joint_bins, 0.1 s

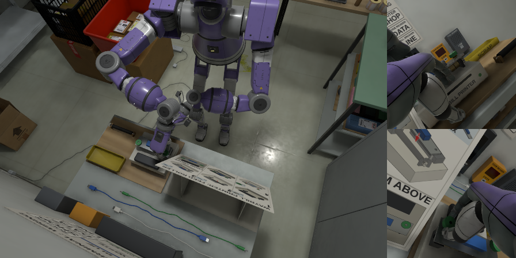R joints 107 36 -95 107 43 -83 94, 550 -110 108, 0 -1 -100, 96 -30 0, 11, tips 16 29 124, 15 65 125, 7 44 71, -10 41 63. L joints 60 14 -79 108 -22 -61 65, 446 -152 52, 45 -27 -85, -73 44 -52, 60, tips 15 -9 124, 24 -85 126, 6 -84 125, -10 -40 66. Torso joints 431. Base. Camera 887 152 1086, -43 -15 -89, -22 97 -6

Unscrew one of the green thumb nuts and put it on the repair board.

134 137 121 127 140 161 88 0 128 128 128 128 128 128 128 128 128 128 128 128 128 128 128 128 128 128 128 121 128 128 128 128 128 128 128 128 128 128 128 128 128 128 128 128
